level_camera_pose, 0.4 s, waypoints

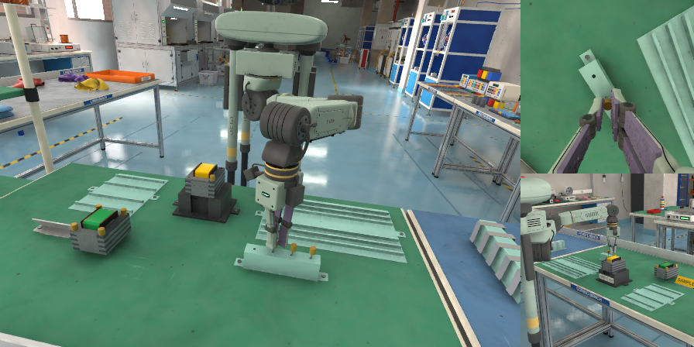R 53 389 525, 0 100 0, 65 0 76, 10. Base. Camera 466, 2 42 91, 100 -6 0
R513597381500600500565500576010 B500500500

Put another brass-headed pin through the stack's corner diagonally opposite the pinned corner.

R510572386500600500564500577007
